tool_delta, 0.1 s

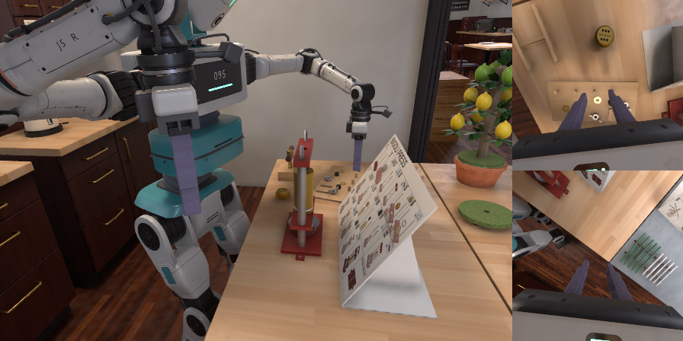R -111 222 414, 0 100 0, 29 0 -96, 42. L 342 475 1078, 0 100 0, -32 0 -95, 52. Base. Camera 571, -2 41 91, 100 6 0

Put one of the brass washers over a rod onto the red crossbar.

R500500500 L500501500500500500500 B498500500
